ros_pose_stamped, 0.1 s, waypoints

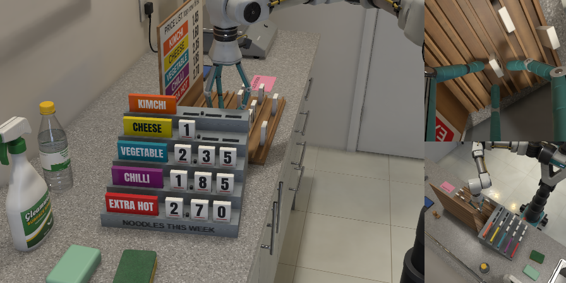R 525 -328 86, 0 0 -100, -50 87 0, 41, tips 0 -27 199, 24 13 199, -23 13 200. Base. Camera 227 921 728, 22 -84 -49, -97 -26 0
pose: {position: {x: 0.5249, y: -0.3280, z: 0.0857}, orientation: {x: -0.258, y: 0.966, z: 0.002, w: 0.000}}
gripper: {position: 0.0407}
thumb: {thumb_x: 0.0000, thumb_y: -0.0267, thumb_z: 0.1992}
index: {index_x: 0.0236, index_y: 0.0133, index_z: 0.1990}
middle: {middle_x: -0.0229, middle_y: 0.0133, middle_z: 0.1998}
base: {forward: 0.0000, left: 0.0000, turn_left: 0.000}

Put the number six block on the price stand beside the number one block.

pose: {position: {x: 0.5249, y: -0.3280, z: 0.0537}, orientation: {x: -0.257, y: 0.966, z: 0.002, w: 0.001}}
gripper: {position: 0.0410}
thumb: {thumb_x: 0.0000, thumb_y: -0.0267, thumb_z: 0.1991}
index: {index_x: 0.0236, index_y: 0.0132, index_z: 0.1990}
middle: {middle_x: -0.0229, middle_y: 0.0132, middle_z: 0.1998}
base: {forward: -0.0001, left: 0.0002, turn_left: 0.000}
